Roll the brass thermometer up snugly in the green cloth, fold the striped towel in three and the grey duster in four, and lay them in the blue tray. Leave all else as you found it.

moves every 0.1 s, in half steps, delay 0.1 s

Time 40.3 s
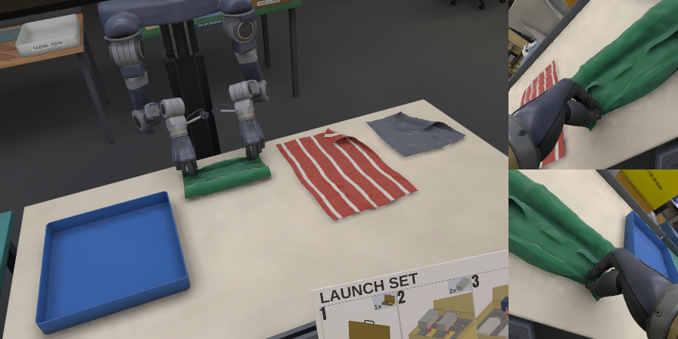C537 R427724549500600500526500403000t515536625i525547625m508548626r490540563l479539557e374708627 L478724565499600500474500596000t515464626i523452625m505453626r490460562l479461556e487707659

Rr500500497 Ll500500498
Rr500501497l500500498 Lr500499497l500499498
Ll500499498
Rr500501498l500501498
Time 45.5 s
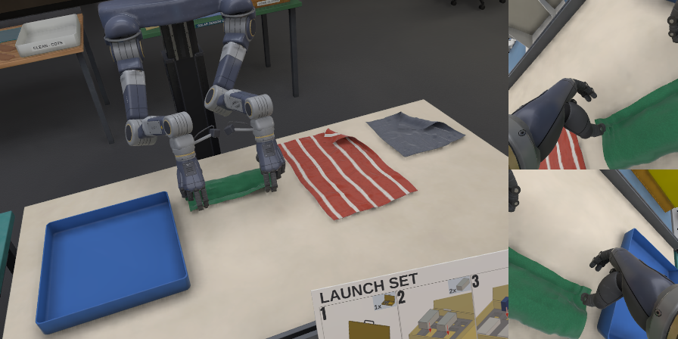C537 R441711501495598520526521406058t515510624i524583626m506584625r490540566l478539559e386688566 L492711515494598520475479594058t515490624i524417626m506416625r490459566l479461560e456679594

hold
hold
hold
R499496531495496494500 L486498526491502502500
R502494561489494488500 L468496551484506506500
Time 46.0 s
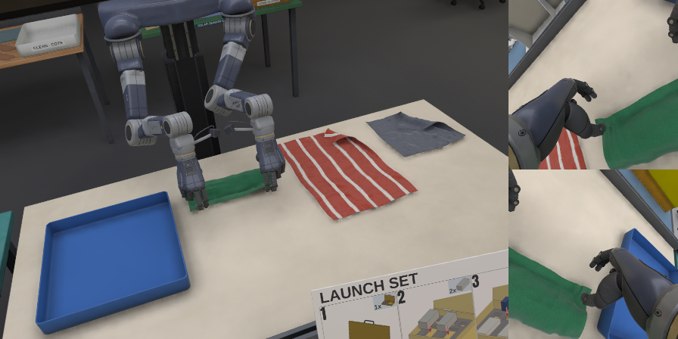C537 R441711501495598520526521406058t515510624i524583626m506584625r490540566l478539559e386688566 L492711515494598520475479594058t515490624i524417626m506416625r490459566l479461560e456679594

R501494584488492484500 L457494572481508509500
R501494589487492482500 L454494577478508509500
R502496582487492482500 L459496570480508508500
R503496565489492485500 L466496558484508506500
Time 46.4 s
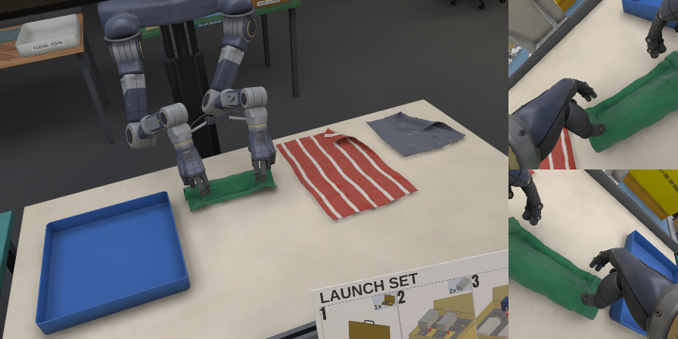C537 R441710516505599511533509406058t515510624i524583626m506584625r490540566l478539559e381699581 L484710528490599506480492598058t515490624i524417626m506416625r490459566l479461560e450690609

R503498538495496491500 L480500532e494516535
L494500511
R500500500 L500500500501500501500
hold
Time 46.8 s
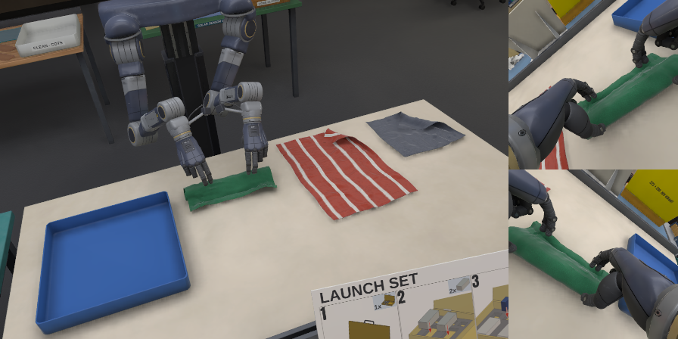C537 R442710525512599506536501407058t515510624i524583626m506584625r490540566l478539559e379703590 L479710535487599499484499599058t515490624i524417626m506416625r490459566l479461560e449695619

hold
hold
R500530503 L501530501
R501560501 L500560500500502500500
